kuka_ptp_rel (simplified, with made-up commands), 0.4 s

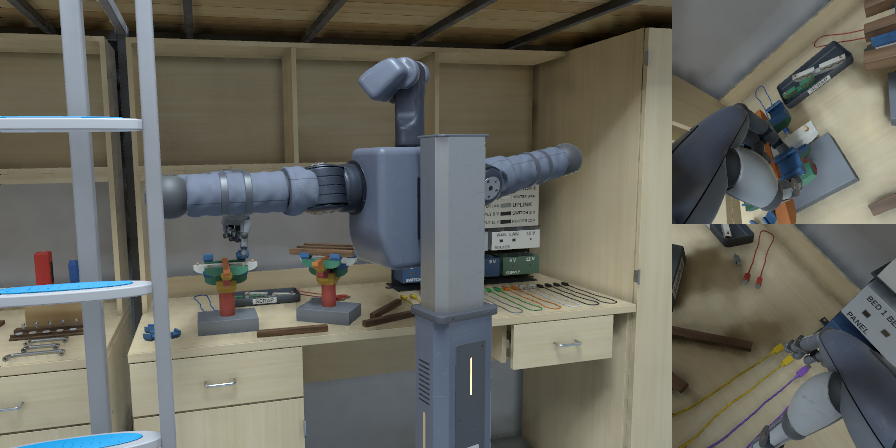R joints 15 101 -35 128 89 -36 23, 383 -325 157, -18 20 -96, 96 26 -12, 96, tips 15 -12 123, 21 106 124, 4 106 125, -13 107 122, -28 104 102. L joints 77 86 -74 134 69 -63 39, 434 300 235, 0 0 -100, -97 23 0, 15, tips 15 -26 124, 15 -67 125, 7 -44 69, -10 -41 61, -21 -40 55. Torso joints 677. Base. Camera -1040 752 478, 89 -45 -11, -45 -89 -2

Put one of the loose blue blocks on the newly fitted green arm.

L: PTP_REL {A1 -1.69, A2 0.59, A3 -1.13, A4 0.01, A5 -1.77, A6 2.31, A7 -0.26}
L: GRIP(0.2)
